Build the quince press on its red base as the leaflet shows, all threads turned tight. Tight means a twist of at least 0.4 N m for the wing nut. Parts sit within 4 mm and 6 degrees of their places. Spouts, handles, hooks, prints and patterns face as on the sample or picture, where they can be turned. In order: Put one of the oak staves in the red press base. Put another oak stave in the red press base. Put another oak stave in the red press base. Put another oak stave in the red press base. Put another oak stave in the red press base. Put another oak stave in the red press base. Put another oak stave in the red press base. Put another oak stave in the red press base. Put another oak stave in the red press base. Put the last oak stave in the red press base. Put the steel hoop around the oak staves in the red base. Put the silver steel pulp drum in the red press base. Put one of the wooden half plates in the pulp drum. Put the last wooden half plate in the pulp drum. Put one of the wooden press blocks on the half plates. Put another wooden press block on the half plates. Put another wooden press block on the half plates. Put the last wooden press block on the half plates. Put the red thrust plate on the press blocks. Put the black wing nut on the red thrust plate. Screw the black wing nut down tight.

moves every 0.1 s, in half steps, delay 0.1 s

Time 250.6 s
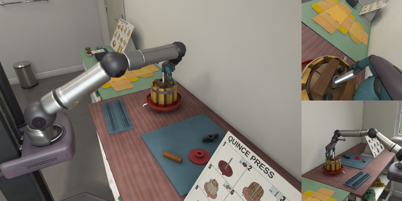C531 R515639536505600505466497594082t515497625i523595627m506592626r490542556l478542551e457580453

hold
R498504498
hold
hold
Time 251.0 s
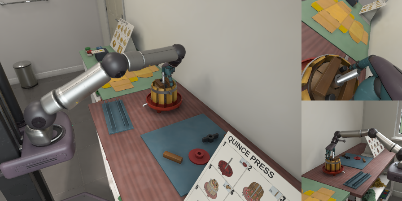C531 R514642536505600505467497594082t514496625i523595627m506592626r490542556l478542551e457580452

Rt502510502
hold
Rt501505501m500498500
R500500496t499500500i500501500m500500501
R500498496m500501500
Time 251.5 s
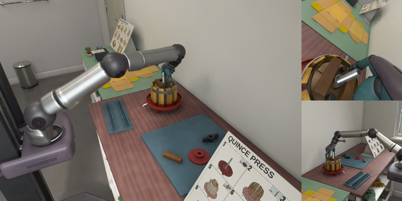C531 R514642536506600505467497594083t515496625i523595627m506592626r490542556l478542551e457580452

Rt500501500
R498496498
R498494498m500499500
R498486498
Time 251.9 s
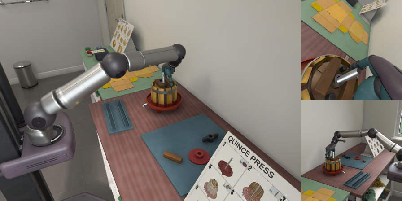C531 R515642536505600505467497594085t514495625i523596627m506594626r490542556l478542551e457580452

R498470498
R499448494500504500500i500499500m500498500
R499428488500514498500i500496501
R505428467500534496500t500498500i500501500m500507500r500499502l500499501
